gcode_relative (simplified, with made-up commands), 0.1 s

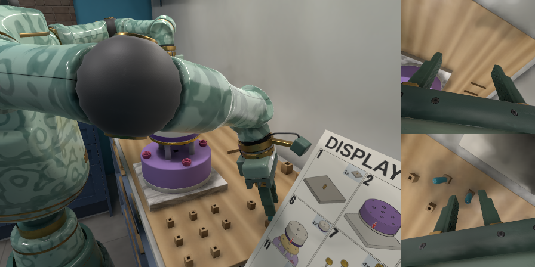R 533 -350 75, 23 -19 -95, -64 -77 0, 34. L 452 194 193, 5 -18 -98, 94 34 -1, 80. Base. Camera 256 -721 431, 29 87 -40, 95 -32 -1

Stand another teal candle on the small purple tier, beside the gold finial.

T1 G91 G1 X0.3 Y0.0 Z-0.9
